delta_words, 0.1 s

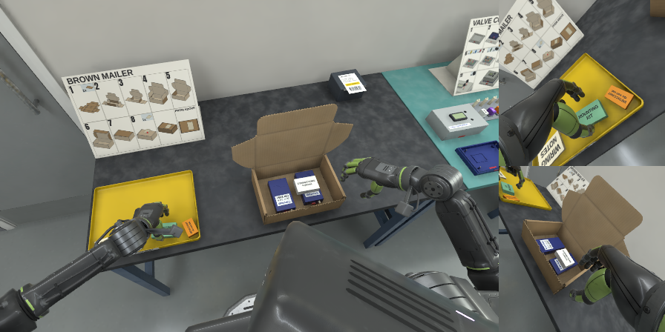R 296 689 375, -17 98 12, -69 -20 69, 56, tips 15 11 125, 21 82 126, 4 82 125, -13 82 121, -27 85 109. L -275 795 298, -1 100 -1, 8 -1 -100, 62, tips 15 -9 125, 23 -87 126, 6 -85 125, -10 -40 66, -21 -39 60. Base. Camera 848, -1 84 54, 100 1 0

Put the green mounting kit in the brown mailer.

R right 0 close 1t500499500i500500500m500499500r500500500l500501500 L right 1 down 23 tipaway 0 close 6t500496500i500503500m500503500r500500500l500500500 B500500500
